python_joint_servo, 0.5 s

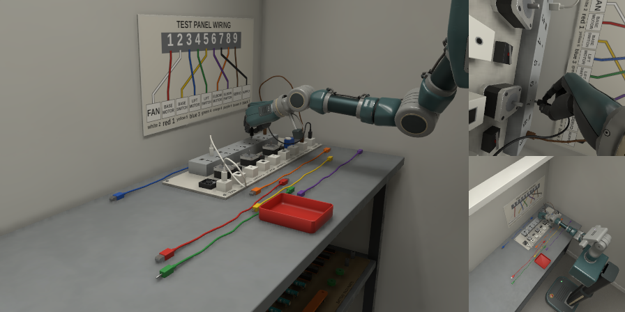R joints 26 28 -10 71 27 -31 -62, 713 -368 78, 58 -57 -59, 71 70 3, 1, tips 16 34 124, 16 56 126, 7 45 63, -10 43 56, -22 41 51. Torso joints 780. Base. Camera 13 854 399, 51 -81 -28, -85 -53 1
arm.servo_j([0.449, 0.496, -0.181, 1.240, 0.473, -0.539, -1.080])
arm.gripper.move(0.001)
arm.move_thumb(0.016, 0.034, 0.124)
arm.move_index(0.016, 0.056, 0.126)
arm.move_middle(0.007, 0.045, 0.063)
arm.move_ring(-0.010, 0.043, 0.056)
arm.move_little(-0.022, 0.041, 0.051)
torso.move(0.780)
base.move(0.000, 0.000, 0.000)

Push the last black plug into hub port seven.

arm.servo_j([0.455, 0.480, -0.183, 1.210, 0.447, -0.529, -1.076])
arm.gripper.move(0.000)
arm.move_thumb(0.017, 0.048, 0.120)
arm.move_index(0.019, 0.041, 0.120)
arm.move_ring(-0.010, 0.043, 0.057)
arm.move_little(-0.021, 0.042, 0.052)
